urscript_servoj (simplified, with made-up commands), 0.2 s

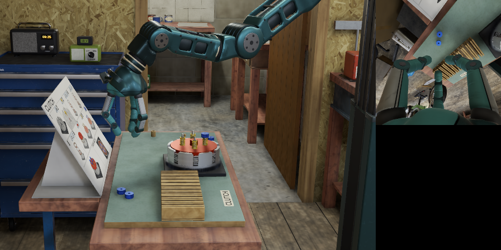R joints -33 51 52 -11 -64 -163, 608 323 202, 0 1 -100, -95 -30 0, 34, tips 0 -25 152, 22 13 152, -22 13 152. Torso joints 821. Base. Camera 440 1655 597, 1 -96 -27, -100 -2 2
servoj([-0.5767, 0.8930, 0.9014, -0.1856, -1.1217, -2.8453])
rq_move(197)
set_thumb([0.000, -0.025, 0.152])
set_index([0.022, 0.013, 0.152])
set_middle([-0.022, 0.013, 0.152])
set_torso([0.821])
set_base([0.000, 0.000, 0.0000])

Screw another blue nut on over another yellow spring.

servoj([-0.5772, 0.8914, 0.8999, -0.1862, -1.1181, -2.8440])
set_torso([0.797])
set_base([0.000, 0.000, 0.0002])
